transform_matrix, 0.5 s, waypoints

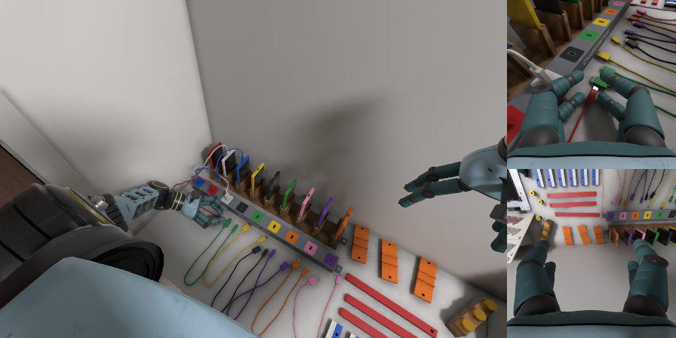R 452 -110 427, 0 0 -100, 0 100 0, 112, tips 19 -66 131, 19 66 131, -19 66 131, -19 -66 131. L 376 367 28, 44 -76 -48, -88 -48 -3, 21, tips 19 19 131, 19 -18 131, -19 -18 131, -19 18 131. Base. Camera 115 44 772, 52 36 -78, 57 -82 0
right matrix: -1.000 0.000 0.000 0.452 0.000 1.000 -0.002 -0.110 0.000 -0.002 -1.000 0.427; gripper: 0.112; thumb: 0.019 -0.066 0.131; index: 0.019 0.066 0.131; middle: -0.019 0.066 0.131; ring: -0.019 -0.066 0.131
left matrix: 0.205 -0.877 0.435 0.376 -0.431 -0.480 -0.764 0.367 0.879 -0.031 -0.476 0.028; gripper: 0.021; thumb: 0.019 0.019 0.131; index: 0.019 -0.018 0.131; middle: -0.019 -0.018 0.131; ring: -0.019 0.018 0.131
base: 0.000 0.000 0.000

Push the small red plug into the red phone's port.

right matrix: -1.000 0.000 0.000 0.453 0.000 1.000 -0.001 -0.109 0.000 -0.001 -1.000 0.427
left matrix: 0.205 -0.876 0.436 0.377 -0.432 -0.481 -0.763 0.368 0.878 -0.032 -0.477 0.027; gripper: 0.007; thumb: 0.019 0.011 0.132; index: 0.019 -0.011 0.131; middle: -0.019 -0.011 0.131; ring: -0.019 0.012 0.131
